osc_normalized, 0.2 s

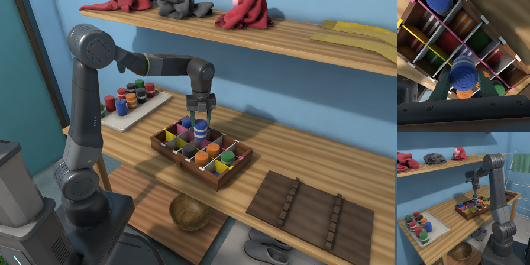R 410 -344 168, 0 0 -100, 34 -94 0, 51. Base. Camera -441 -540 768, 78 19 -60, 24 -97 1

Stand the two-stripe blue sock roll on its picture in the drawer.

[-0.007, -0.001, -0.142, 0.000, 0.000, 0.000, 0.35, 0.000, 0.000, 0.000]
